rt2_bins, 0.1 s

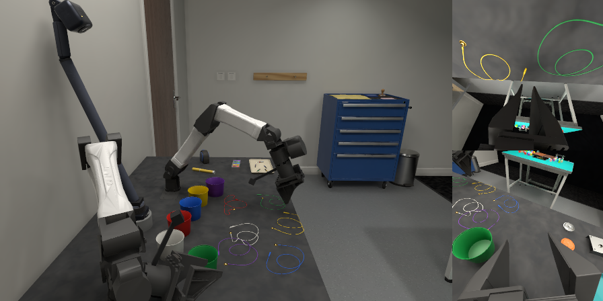R 279 -338 117, 84 31 -45, 47 -83 31, 75. L 523 114 50, 42 -13 -90, 25 97 -2, 20. Camera 331 -869 557, -3 95 -31, 100 3 0

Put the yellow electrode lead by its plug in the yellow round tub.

0 128 128 128 128 128 128 0 127 127 123 129 131 127 188
